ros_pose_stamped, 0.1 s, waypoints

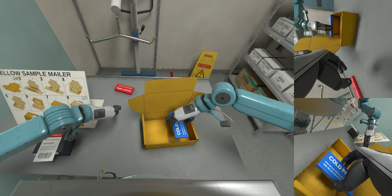R 350 -145 965, 9 0 -100, -9 100 0, 53, tips 15 13 124, 21 81 126, 4 82 125. L 412 175 984, 70 9 -70, -7 100 6, 26, tips 15 -26 124, 21 -67 125, 4 -67 125. Base. Head 0 52. Camera 114 0 1452, 61 0 -79, 0 -100 0
right_pose: {position: {x: 0.3496, y: -0.1449, z: 0.9648}, orientation: {x: -0.045, y: 0.998, z: 0.000, w: 0.043}}
right_gripper: {position: 0.0533}
right_thumb: {thumb_x: 0.0154, thumb_y: 0.0131, thumb_z: 0.1243}
right_index: {index_x: 0.0213, index_y: 0.0811, index_z: 0.1255}
right_middle: {middle_x: 0.0043, middle_y: 0.0816, middle_z: 0.1251}
left_pose: {position: {x: 0.4122, y: 0.1752, z: 0.9844}, orientation: {x: -0.019, y: 0.923, z: 0.043, w: 0.383}}
left_gripper: {position: 0.0259}
left_thumb: {thumb_x: 0.0151, thumb_y: -0.0258, thumb_z: 0.1241}
left_index: {index_x: 0.0206, index_y: -0.0666, index_z: 0.1249}
left_middle: {middle_x: 0.0045, middle_y: -0.0669, middle_z: 0.1250}
base: {forward: 0.0000, left: 0.0000, turn_left: 0.000}
head: {pan: -0.001, tilt: 0.909}

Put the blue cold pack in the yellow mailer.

right_pose: {position: {x: 0.3551, y: -0.1450, z: 0.9048}, orientation: {x: -0.043, y: 0.998, z: 0.002, w: 0.043}}
right_gripper: {position: 0.0391}
right_thumb: {thumb_x: 0.0161, thumb_y: 0.0264, thumb_z: 0.1226}
right_index: {index_x: 0.0194, index_y: 0.0721, index_z: 0.1245}
right_middle: {middle_x: 0.0043, middle_y: 0.0765, middle_z: 0.1242}
left_pose: {position: {x: 0.4127, y: 0.1750, z: 0.9841}, orientation: {x: -0.019, y: 0.923, z: 0.043, w: 0.383}}
left_gripper: {position: 0.0268}
left_thumb: {thumb_x: 0.0154, thumb_y: -0.0256, thumb_z: 0.1241}
left_index: {index_x: 0.0205, index_y: -0.0662, index_z: 0.1248}
left_middle: {middle_x: 0.0045, middle_y: -0.0664, middle_z: 0.1250}
base: {forward: -0.0001, left: 0.0000, turn_left: 0.000}
head: {pan: 0.009, tilt: 0.901}
